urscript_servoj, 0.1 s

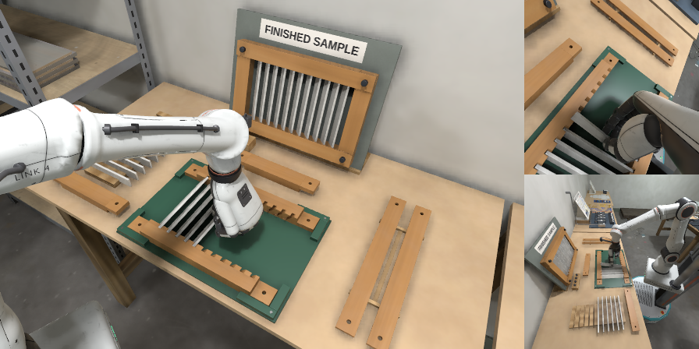R joints -17 9 113 -20 69 65, 507 180 46, -24 53 -81, 33 -74 -58, 0, tips 20 55 176, 34 75 178, 10 77 177, -15 60 80, -31 60 72. Torso joints 403. Base. Camera 283 -319 736, 40 58 -71, 82 -57 0
servoj([-0.2933, 0.1543, 1.9642, -0.3562, 1.1983, 1.1327])
rq_move(255)
set_thumb([0.020, 0.055, 0.176])
set_index([0.034, 0.075, 0.178])
set_middle([0.010, 0.077, 0.177])
set_ring([-0.015, 0.060, 0.080])
set_little([-0.031, 0.060, 0.072])
set_torso([0.403])
set_base([0.000, 0.000, 0.0000])

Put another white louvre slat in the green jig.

servoj([-0.3065, 0.1657, 1.9733, -0.3503, 1.1782, 1.1487])
set_thumb([0.024, 0.084, 0.164])
set_index([0.030, 0.062, 0.173])
set_middle([0.008, 0.065, 0.171])
set_ring([-0.015, 0.061, 0.079])
set_little([-0.030, 0.059, 0.072])
set_base([0.000, 0.000, 0.0002])
